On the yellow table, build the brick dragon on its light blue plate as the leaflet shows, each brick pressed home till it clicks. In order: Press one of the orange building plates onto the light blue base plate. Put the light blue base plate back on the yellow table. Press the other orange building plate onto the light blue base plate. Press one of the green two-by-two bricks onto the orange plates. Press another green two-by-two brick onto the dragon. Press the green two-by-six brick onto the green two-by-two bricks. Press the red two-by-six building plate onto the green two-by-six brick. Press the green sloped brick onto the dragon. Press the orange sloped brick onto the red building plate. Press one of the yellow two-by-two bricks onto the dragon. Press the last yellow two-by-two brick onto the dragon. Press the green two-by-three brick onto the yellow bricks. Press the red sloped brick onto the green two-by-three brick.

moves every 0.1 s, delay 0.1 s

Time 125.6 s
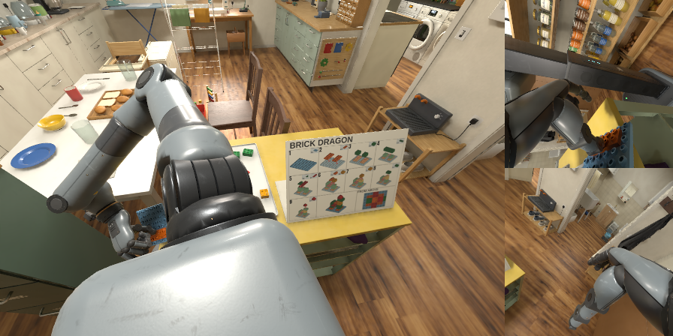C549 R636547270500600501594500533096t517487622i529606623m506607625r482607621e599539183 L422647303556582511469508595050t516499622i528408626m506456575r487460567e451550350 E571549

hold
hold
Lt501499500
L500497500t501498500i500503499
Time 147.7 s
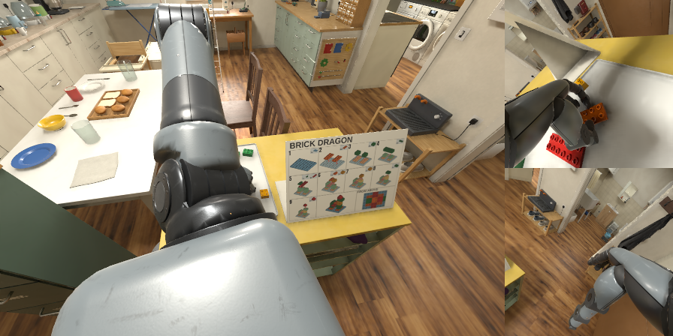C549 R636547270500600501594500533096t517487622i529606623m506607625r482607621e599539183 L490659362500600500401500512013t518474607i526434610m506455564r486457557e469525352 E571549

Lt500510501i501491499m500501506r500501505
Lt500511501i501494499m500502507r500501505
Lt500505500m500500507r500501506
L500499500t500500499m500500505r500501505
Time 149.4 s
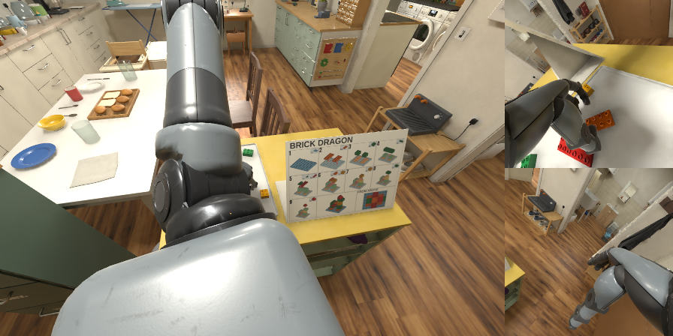C549 R636547270500600501594500533096t517487622i529606623m506607625r482607621e599539183 L490652362500600500401500512026t517483608i527425609m506457575r487460566e475518349 E571549

L481482497500511500500
L469481495500517500500
L458482493500522500500e511499500
L451483491499526500500
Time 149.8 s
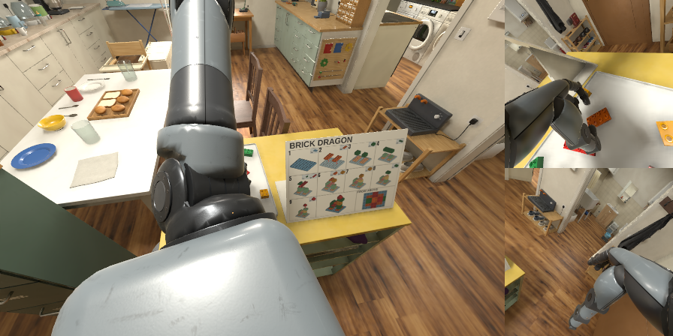C549 R636547270500600501594500533096t517487622i529606623m506607625r482607621e599539183 L482644361500600501404500527026t517483608i527425609m506457575r487460566e479514348 E571549

L449484491499527500500
L448485491499526500500
L448486491499526500500e491504502
L448487490499526500500
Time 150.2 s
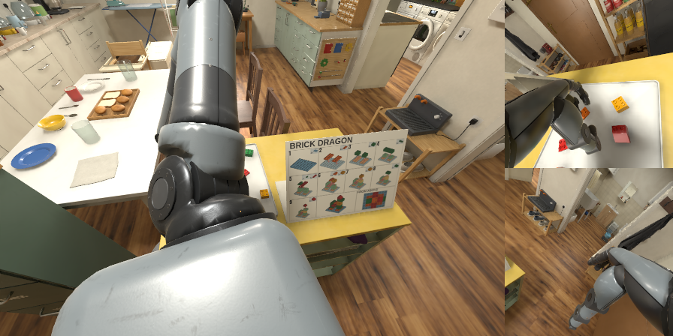C549 R636548270500600501594500533096t517487622i529606623m506607625r482607621e599539182 L461637357500600501421499561026t517483608i527425609m506457575r487460566e481515348 E571549

L448487490499527500500
L448488491499526500500
L449490492499526500500
L453492492500526501500e490502500
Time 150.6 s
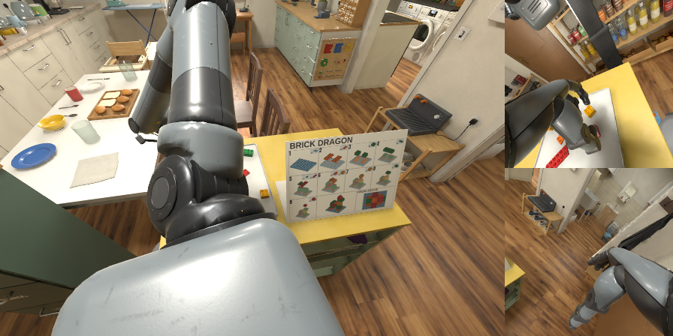C549 R636548270500600501594500533096t517487622i529606623m506607625r482607621e599539183 L439632353501600500450500587026t517483608i527425609m506457575r487460566e478517349 E571549

L460495493500526501500
L470499495500523500500
L479504496500517500500
L488506498500510501500
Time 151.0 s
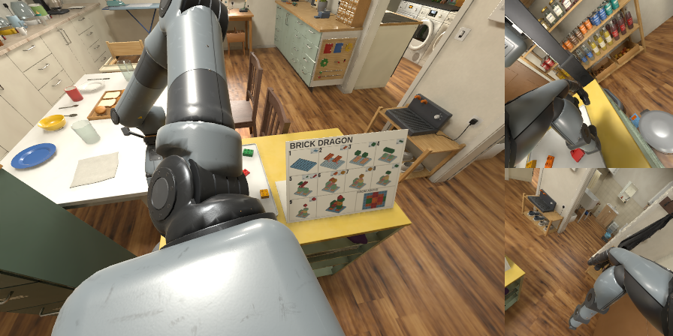C549 R636547270500600501594500533096t517487622i529606623m506607625r482607621e599539183 L421629350501600500485500599026t517483608i527425609m506457575r487460566e475518349 E571549

L495504500
L499501500
L501500500500500500500
hold
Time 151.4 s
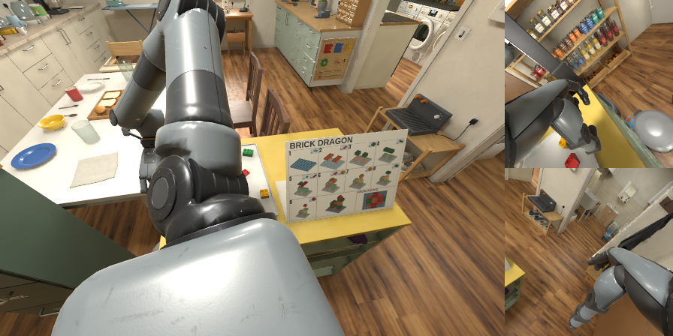C549 R636547270500600501594500533096t517487622i529606623m506607625r482607621e599539182 L418631349500600500494500600026t517483608i527425609m506457575r487460566e474519350 E571549

L502499501500499500500
L506495504500496500500
L513491510500493500500
L522490517500489500500
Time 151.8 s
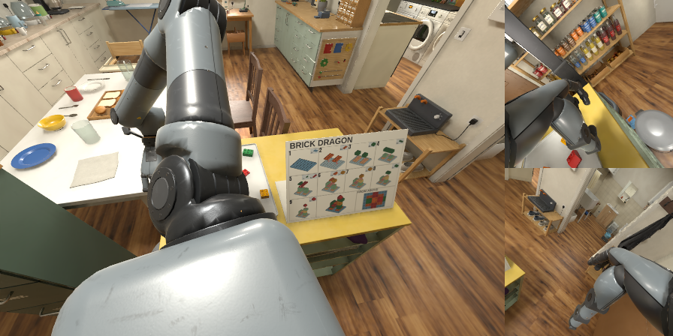C549 R636547270500600501594500533096t517487622i529606623m506607625r482607621e599539183 L420630350500600500490500600026t517483608i527425609m506457575r487460566e474518349 E571549

L532490523500486500500
L539491528500485500500
L543492531500485500500
L544494532500485500500
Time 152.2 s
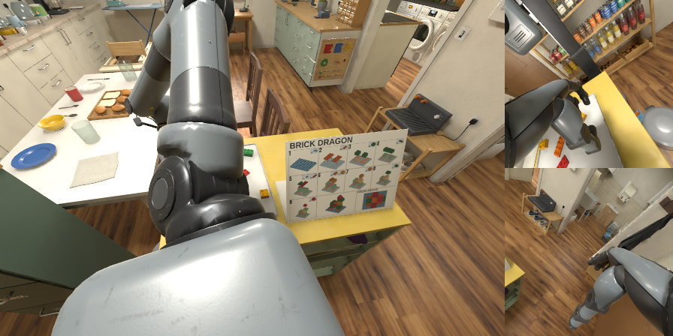C549 R636547270500600501594500533096t517487622i529606623m506607625r482607621e599539183 L434625361500600500470500595026t517483608i527425609m506457575r487460566e478516349 E571549

L545495532501485500500
L545495532501485500500e506499499
L545495532500486499500e505501500
L545495532500486499500
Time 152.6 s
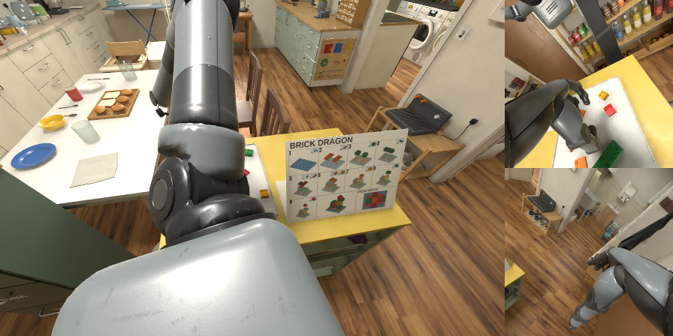C549 R636547270500600501594500533096t517487622i529606623m506607625r482607621e599539183 L454623375499600500450500586026t517483608i527425609m506457575r487460566e481514348 E571549

L544496532501485500500
L544496532501485500500
L545496532501485499500
L545497532500485499500
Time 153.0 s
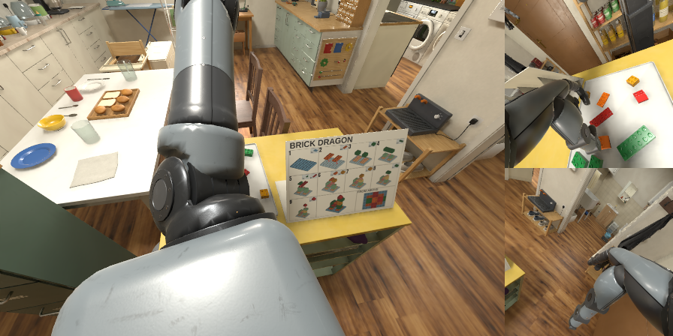C549 R636547270500600501594500533096t517487622i529606623m506607625r482607621e599539183 L474620389499600500432500573026t517483608i527425609m506457575r487460566e481515348 E571549

L545497533500485500500e497510505
L545498533501485500500e497511506
L545498533501485500500e493514506
L546499533501486500500e482520507
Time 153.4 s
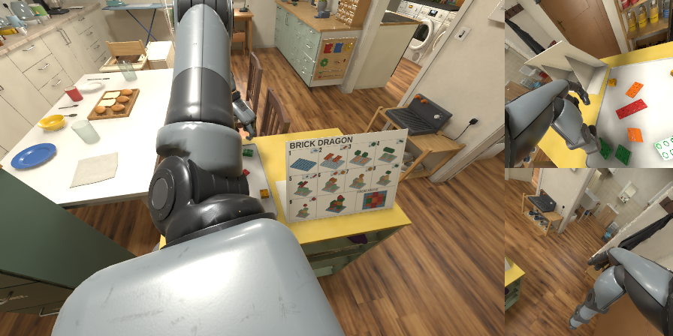C549 R636547270500600501594500533096t517487622i529606623m506607625r482607621e599539183 L494619403499600499418500557026t517483608i527425609m506457575r487460566e479519350 E571549

L543500530501487499500e470529507
L531499524502489499500e464533505
L522499519502491499500
L520501515501493499500
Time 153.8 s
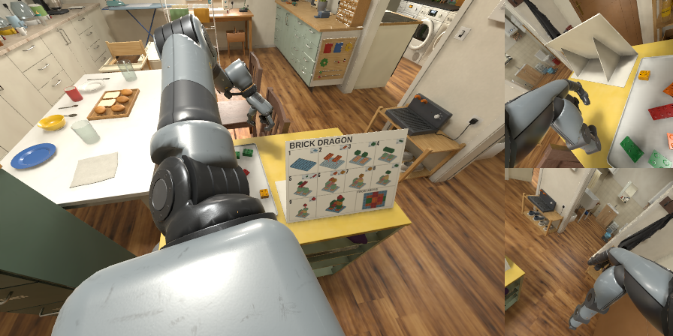C549 R636547270500600501594500533096t517487622i529606623m506607625r482607621e599539182 L509618414500600500409500541026t517483608i527425609m506456575r487460566e467530353 E571549

L520502514500493500500
L524503516500491500500
L528504518501488500500
L524505515501490500500
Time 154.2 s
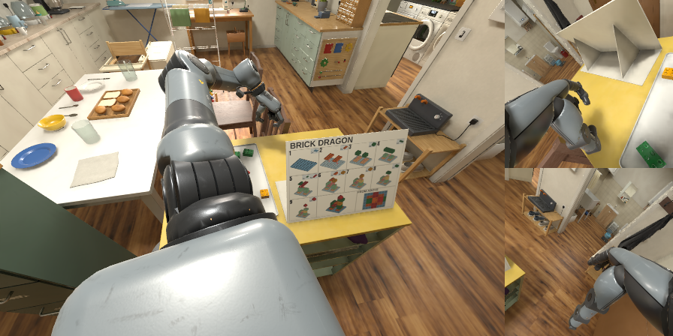C549 R636547270500600501594500533096t517487622i529606623m506607625r482607621e599539183 L518619421500600499404500529026t517483608i527425609m506457575r487460566e463545355 E571549

L516506510501493499500
L507504505
L502501502
L500499500500500500500
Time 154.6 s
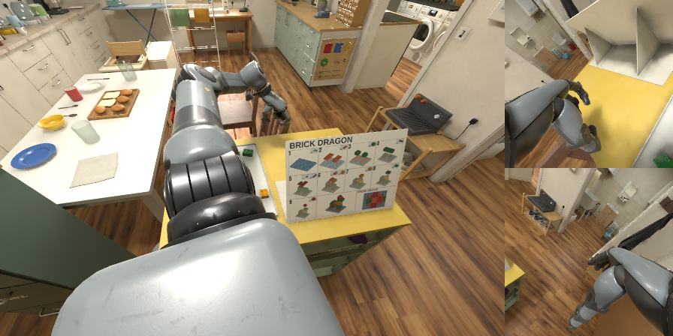C549 R636547270500600501594500533096t517487622i529606623m506607625r482607621e599539183 L524621425500600500402500520026t517483608i527425609m506456575r487460566e467552356 E571549

hold
L500500500
B498500500
B492500500
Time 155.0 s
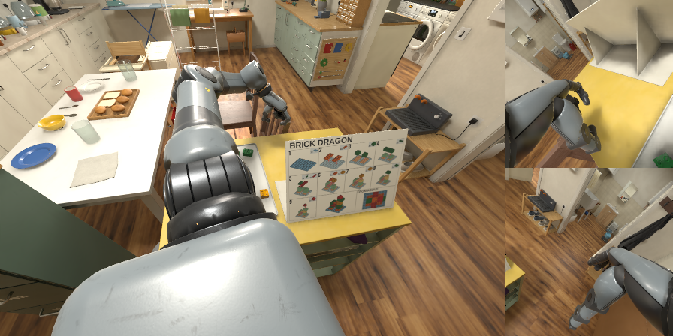C549 R636547270500600501594500533096t517487622i529606623m506607625r482607621e599539183 L524621425500600500402500520026t517483608i527425609m506456575r487460566e467552357 E571549

B485500500
B479500501
B473500502
B467500503
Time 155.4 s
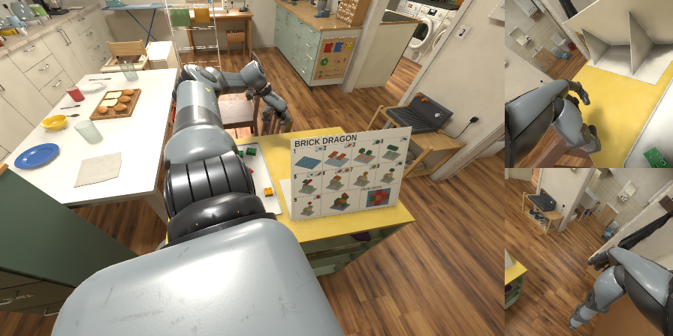C549 R636548270500600501594500533096t517487622i529606623m506607625r482607621e600539183 L524621425500600500402500520026t517483608i527425609m506456575r487460566e468553357 E571549

B461500503
B455500503
B450500502
B445500501
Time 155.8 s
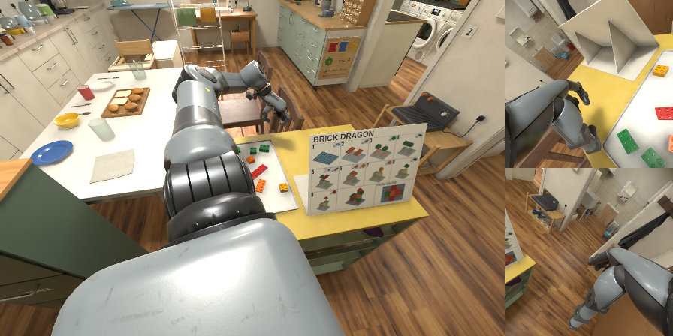C549 R636548270500600501594500533096t517487622i529606623m506607625r482607621e601539183 L524621425500600500402500520026t517483608i527425609m506456575r487460566e469552357 E571549

B441500501
B438500501
B434500501
B431500500
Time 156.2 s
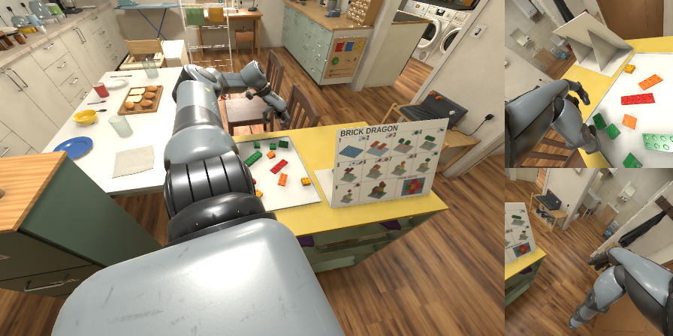C549 R636547270500600501594500533096t517487622i529606623m506607625r482607621e602539184 L524621425500600500402500520026t517483608i527425609m506456575r487460566e470552358 E571549

B429500500
B428500500
B426499500
B427499500
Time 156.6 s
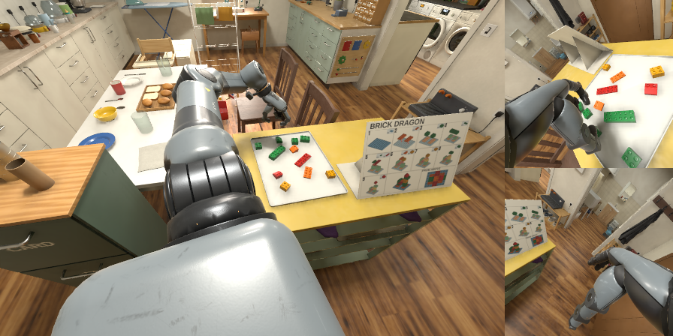C549 R636547270500600501594500533096t517487622i529606623m506607625r482607621e603539184 L524621425500600500402500520026t517483608i527425609m506456575r487460566e471553358 E571549

B427500499
B427500498
B429500499
B431500500
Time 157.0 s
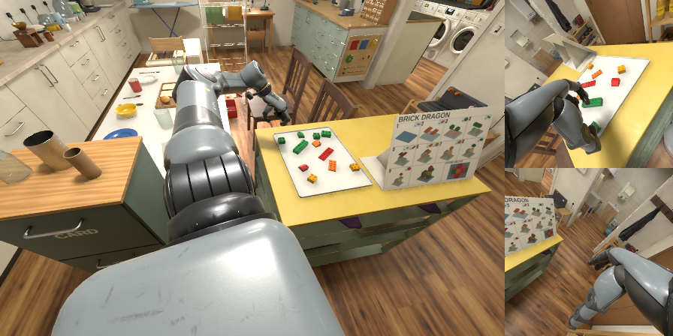C549 R636547270500600501594500533096t517487622i529606623m506607625r482607621e603539184 L524621425500600500402500520026t517483608i527425609m506456575r487460566e471553358 E571549

B434500500
B436500500
B440500500
B444500500
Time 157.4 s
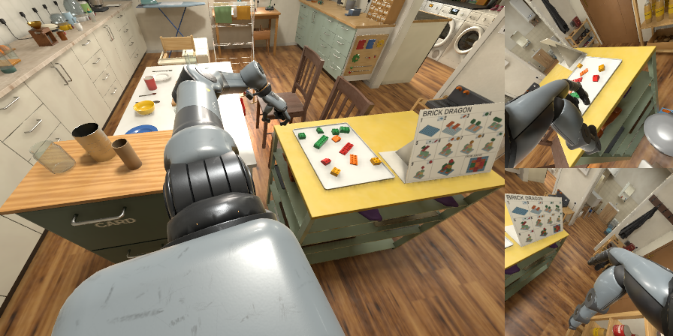C549 R636547270500600501594499533096t517487622i529606623m506607625r482607621e602539184 L524621425500600500402500520026t517483608i527425609m506456575r487460566e470553358 E571549

B449500500
B454500500
B459500500
B465500500
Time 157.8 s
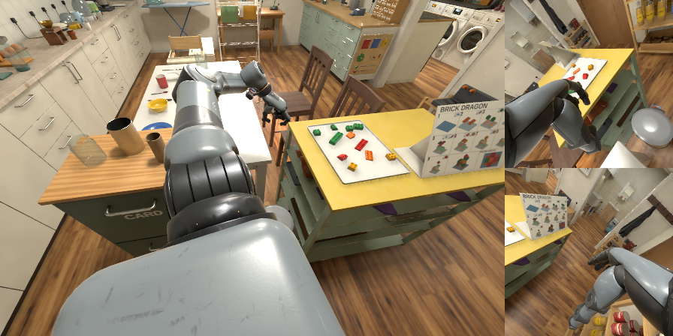C549 R636547270500600501594499533096t517487622i529606623m506607625r482607621e602539184 L524621425500600500402500520026t517483608i527425609m506456575r487460566e470553358 E571549

B471500500
B477500500
B483500500
B490500500
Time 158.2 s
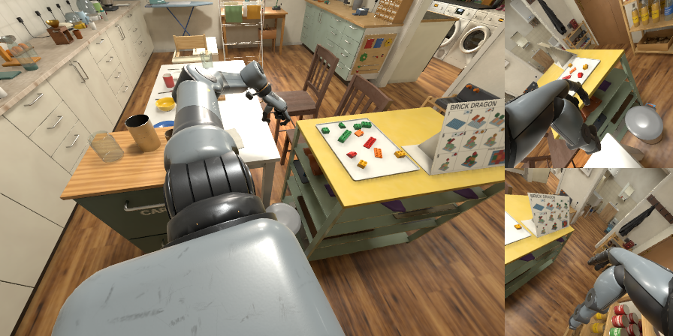C549 R636547270500600501594499533096t517487622i529606623m506607625r482607621e600539183 L524621425500600500402500520026t517483608i527425609m506456575r487460566e469553357 E571549

hold
hold
hold
hold
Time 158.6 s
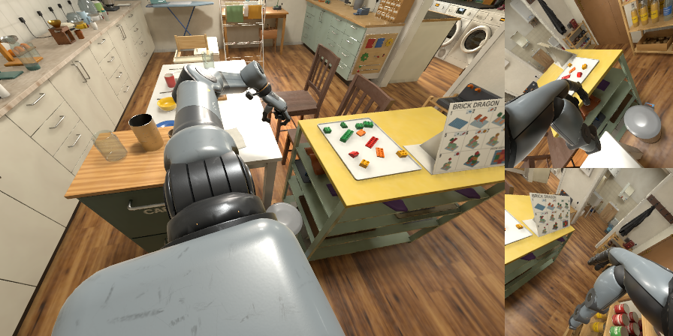C549 R636547270500600501594500533096t517487622i529606623m506607625r482607621e599539183 L524621425500600500402500520026t517483608i527425609m506456575r487460566e467552357 E571549

hold
hold
hold
hold
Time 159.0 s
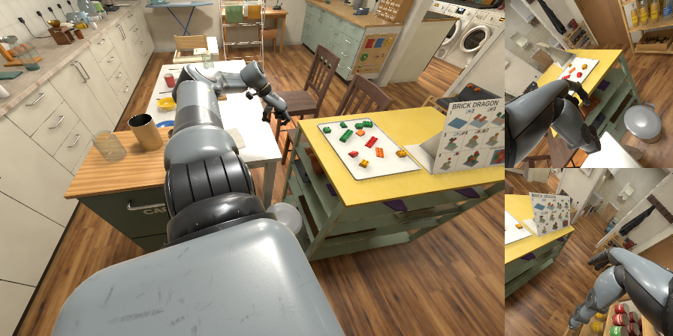C549 R636547270500600501594500533096t517487622i529606623m506607625r482607621e599539183 L524621425500600500402500520026t517483608i527425609m506456575r487460566e467553357 E571549

hold
E490504
E465511
E432522
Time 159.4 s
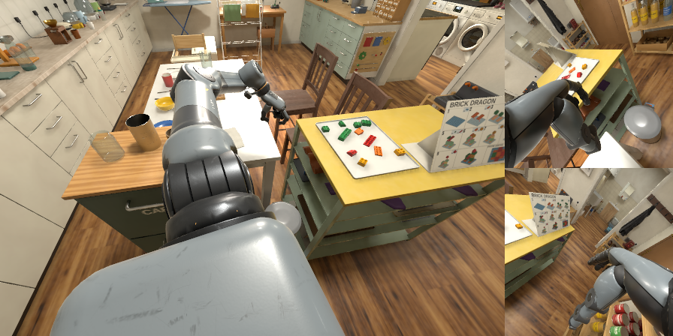C550 R635547273500600501594500535096t517487622i529606623m506607625r482607621e600539185 L520621425500600500402500518026t517483608i527425609m506456575r487460566e464552356 E570549

E401531
E384537
E384537
E403531
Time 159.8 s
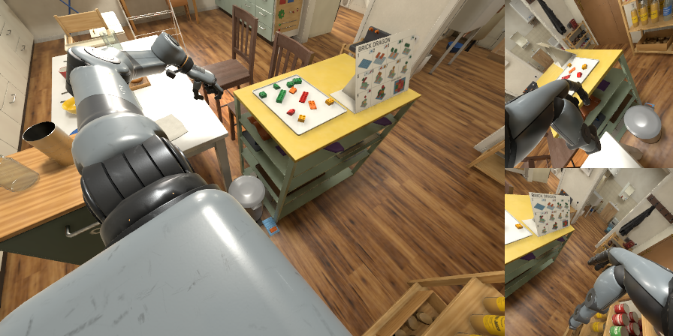C557 R608545325500600501572500569096t517487622i529606623m506607625r482607621e611537230 L442619420500600500403500478026t517483608i527425609m506456575r487460566e418550334 E546557

E436520
hold
hold
hold
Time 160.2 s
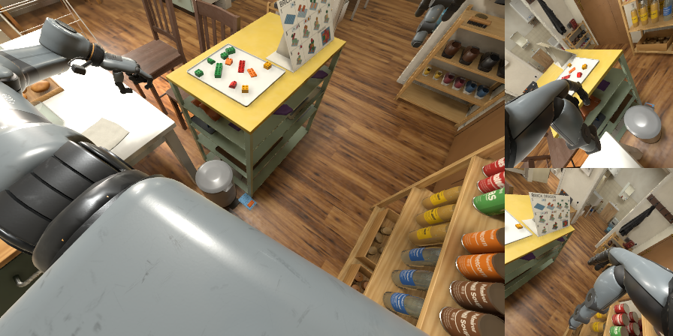C562 R578544353500600501550500586096t517487622i529606623m506607625r482607621e607536263 L393617398500600500412500452026t517483608i527425609m506456575r487460566e394549309 E531562

hold
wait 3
L502500501
L507502504501499499500
L516506508502499498500
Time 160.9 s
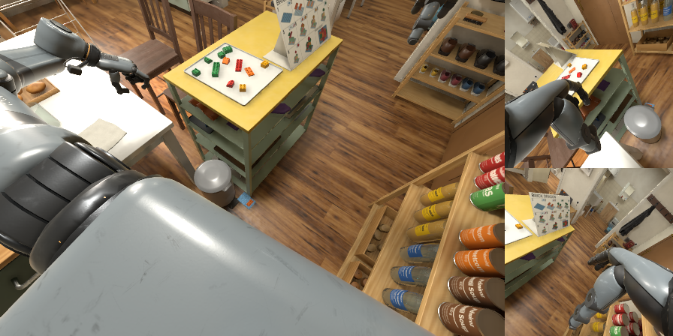C562 R578544354500600501550500587096t517487622i529606623m506607625r482607621e607536263 L392617398500600500413500451026t517483608i527425609m506456575r487460566e393549309 E530562

L526509512502498496500e504503504
L537511516503497495500e504503507
L547511520504497494500e506504508
L558512521504496493500e507506508
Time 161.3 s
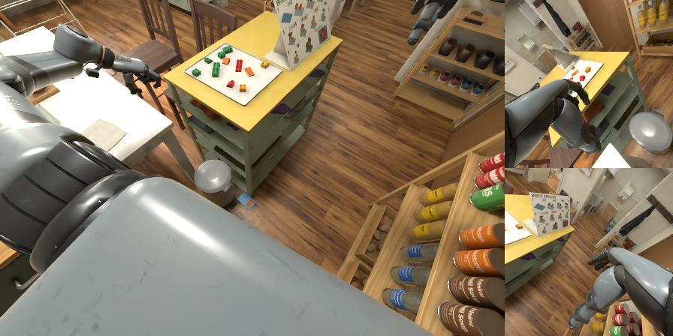C562 R578544354500600501550500587096t517487622i529606623m506607625r482607621e607536263 L403621403505600503415506448026t517483608i527425609m506456575r487460566e395551310 E530562

L568511522504495491500e509507511
L577510520503494490500e511507514
L585508517502493490500e513505515
L591505512501493490500e515504517
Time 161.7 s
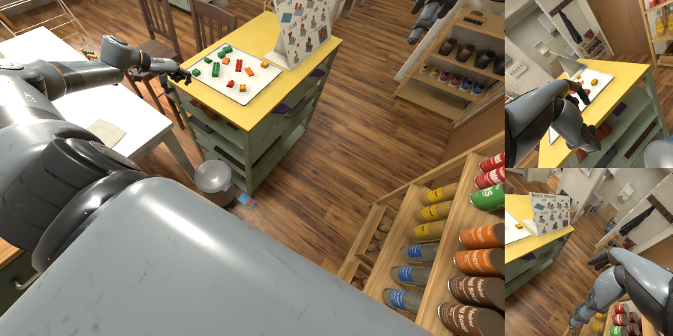C562 R578544354500600501550500587096t517487622i529606623m506607625r482607621e607536263 L431626412517598508420519443026t517483608i527425609m506456575r487460566e399554316 E530562

L597501506500492489500e517501518
L599498498498492490500e519501519
L598496489496492492500e521497519
L594495480495492494500e522496519
